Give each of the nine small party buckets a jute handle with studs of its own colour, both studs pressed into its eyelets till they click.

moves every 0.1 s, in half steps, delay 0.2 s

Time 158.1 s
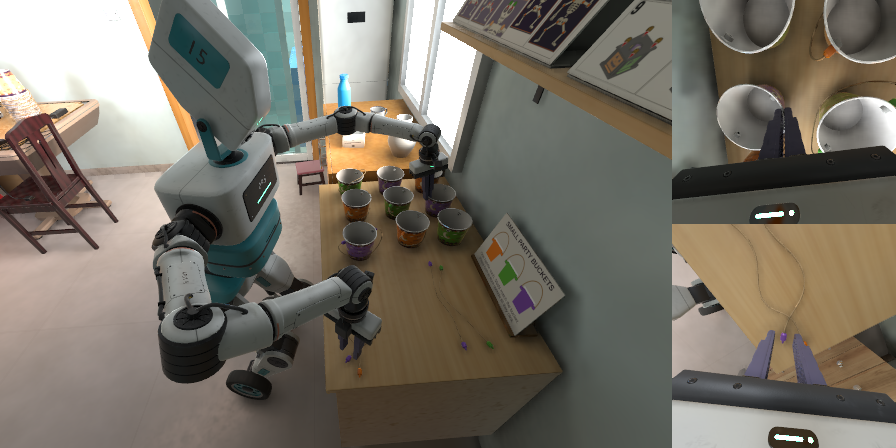C542 R503693339497600496580500440031e447601300 L584682485514599504405515474004e506613513

L500470500
L499442497501502498500
L494418490500506500500
L484394471500514500500
L473384449500526500500
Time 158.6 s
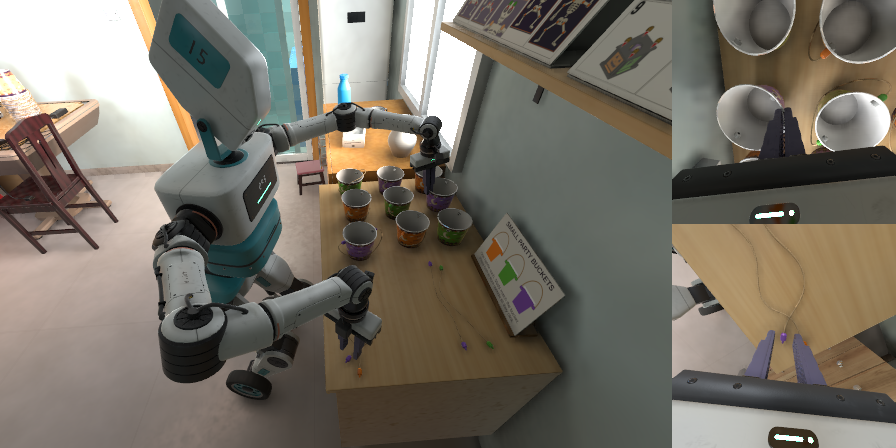C542 R503693339497600496580500440031e447601300 L584672485515599504404515475004e505610513

L460394423502540501500
L451416403502550501500
L445448392499554502500e499468477
L440476388499556502500
L440500385499558502500
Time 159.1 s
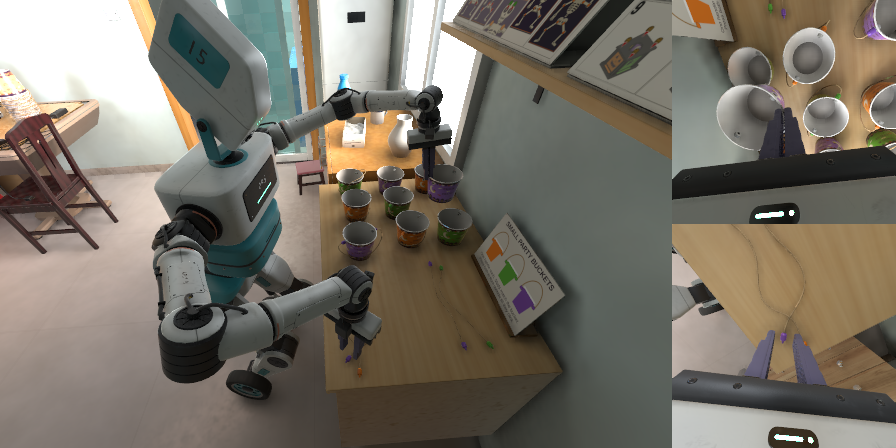C542 R503693339497600496580500440031e448601300 L574645465516599499402516509004e504597509

R500500500 L441520383499560502500
L441542386499560502500
L441558386500558500500
L441576386498558499500
L441590386497558501500
